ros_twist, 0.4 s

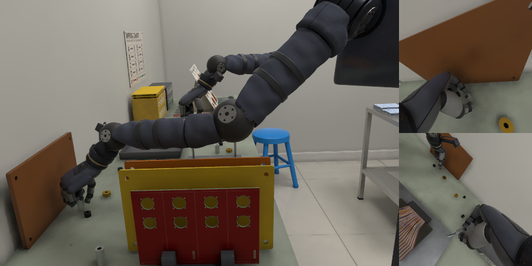R 586 158 148, -1 0 -100, 65 76 -1, 4, tips 16 34 124, 16 61 125, 6 45 62, -10 43 55, -22 42 51. L 613 601 31, 24 -11 -96, -44 -90 0, 12, tips 15 -29 124, 15 -67 125, 6 -44 74, -10 -40 66, -21 -39 60. Base. Camera -166 980 448, 63 -72 -29, -76 -65 -5

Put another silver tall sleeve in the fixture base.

right_twist: {linear: {x: 0.000, y: 0.000, z: 0.000}, angular: {x: 0.00, y: 0.00, z: 0.00}}
right_gripper: {position: 0.000}
right_thumb: {thumb_x: 0.000, thumb_y: 0.000, thumb_z: 0.000}
right_index: {index_x: 0.000, index_y: 0.000, index_z: 0.000}
right_middle: {middle_x: 0.000, middle_y: 0.000, middle_z: 0.000}
right_ring: {ring_x: 0.000, ring_y: 0.000, ring_z: 0.000}
right_little: {little_x: 0.000, little_y: 0.000, little_z: 0.000}
left_twist: {linear: {x: 0.000, y: 0.001, z: -0.001}, angular: {x: 0.00, y: 0.00, z: 0.00}}
left_gripper: {position: 0.003}
left_thumb: {thumb_x: 0.000, thumb_y: -0.012, thumb_z: 0.000}
left_index: {index_x: 0.003, index_y: 0.010, index_z: 0.000}
left_middle: {middle_x: 0.000, middle_y: 0.000, middle_z: 0.000}
left_ring: {ring_x: 0.000, ring_y: 0.000, ring_z: 0.000}
left_little: {little_x: 0.000, little_y: 0.000, little_z: 0.000}
cmd_vel: {linear: {x: 0.000, y: 0.000}, angular: {z: 0.000}}
